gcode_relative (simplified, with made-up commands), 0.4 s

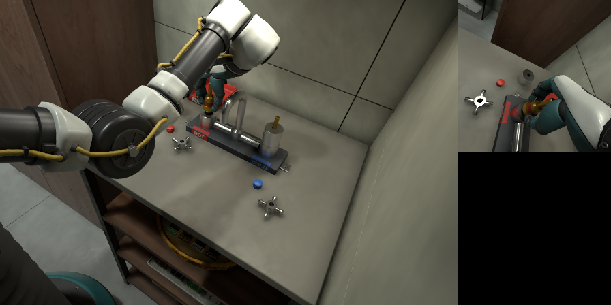R 603 -284 91, 1 0 -100, 40 92 0, 26, tips 15 26 124, 24 68 125, 7 67 125, -10 43 56, -22 42 51. Base. Camera 73 -540 500, 68 23 -70, 43 -90 11

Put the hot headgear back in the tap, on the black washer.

G91 G1 X0.0 Y0.0 Z-8.7 A0.0 B0.0 C0.0 S11.2
